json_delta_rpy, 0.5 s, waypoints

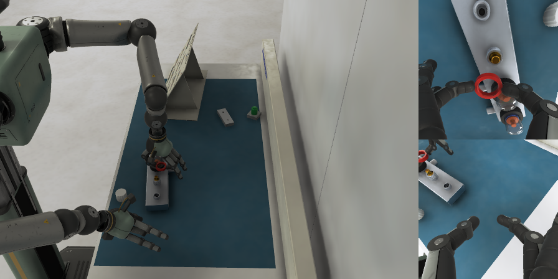R 451 -239 1041, 50 50 -70, 71 -71 0, 27, tips 0 -23 145, 23 102 130, 0 21 147, -23 98 134. L 472 56 989, -1 1 -100, -96 27 1, 36, tips 0 28 129, 23 -82 143, 0 -26 130, -23 -82 143. Base. Camera 687 -1052 2095, -3 75 -66, 100 2 -1

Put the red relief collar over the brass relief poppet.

{"right": {"position": {"x": -0.1, "y": 0.1, "z": 0.3}, "thumb": {"thumb_x": 0.0, "thumb_y": -0.7, "thumb_z": -0.3}, "index": {"index_x": 0.0, "index_y": 0.3, "index_z": -0.2}, "middle": {"middle_x": 0.0, "middle_y": 0.3, "middle_z": -0.7}, "ring": {"ring_x": 0.0, "ring_y": 3.8, "ring_z": -3.7}}, "left": {"position": {"x": -12.3, "y": -13.0, "z": -6.2}, "rotation": {"roll": -0.1, "pitch": 0.1, "yaw": -0.1}, "grip": 0.17, "thumb": {"thumb_x": 0.0, "thumb_y": -3.4, "thumb_z": -1.1}, "index": {"index_x": 0.0, "index_y": -0.1, "index_z": -0.1}, "middle": {"middle_x": 0.0, "middle_y": 4.6, "middle_z": -1.2}, "ring": {"ring_x": 0.0, "ring_y": -0.1, "ring_z": -0.1}}, "base": {"forward": -0.2, "left": -0.1, "turn_left": 0.0}}
